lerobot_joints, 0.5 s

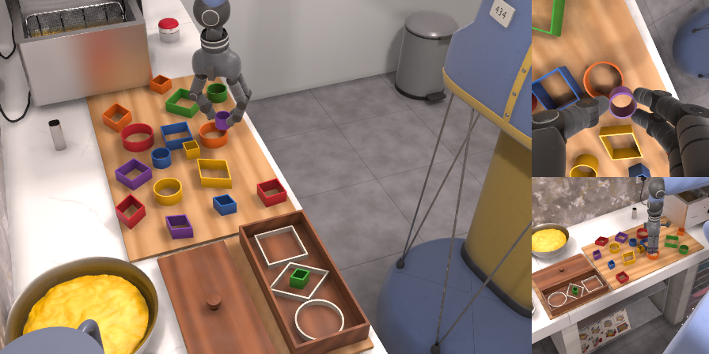R joints 115 51 -123 115 -73 10 12, 675 -334 107, -3 0 -100, -76 65 3, 28, tips 0 -25 177, 15 25 178, -15 25 178. Torso joints 642. Base. Camera 1139 753 958, -35 -66 -67, -88 47 0
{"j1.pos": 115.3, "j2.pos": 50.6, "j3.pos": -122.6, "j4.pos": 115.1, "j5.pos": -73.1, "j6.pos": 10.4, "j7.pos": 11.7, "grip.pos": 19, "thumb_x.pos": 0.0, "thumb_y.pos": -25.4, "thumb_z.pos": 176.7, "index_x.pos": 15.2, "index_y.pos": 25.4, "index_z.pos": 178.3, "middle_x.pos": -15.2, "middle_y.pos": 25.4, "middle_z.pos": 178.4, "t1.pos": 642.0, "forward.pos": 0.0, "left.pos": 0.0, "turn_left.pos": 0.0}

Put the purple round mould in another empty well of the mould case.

{"j1.pos": 112.7, "j2.pos": 39.0, "j3.pos": -119.3, "j4.pos": 114.1, "j5.pos": -70.5, "j6.pos": 11.6, "j7.pos": 16.1, "grip.pos": 9, "thumb_x.pos": 0.0, "thumb_y.pos": -20.2, "thumb_z.pos": 175.2, "index_x.pos": 15.2, "index_y.pos": 21.6, "index_z.pos": 177.5, "middle_x.pos": -15.2, "middle_y.pos": 21.4, "middle_z.pos": 177.4, "t1.pos": 641.0, "forward.pos": 0.0, "left.pos": 0.0, "turn_left.pos": 0.0}
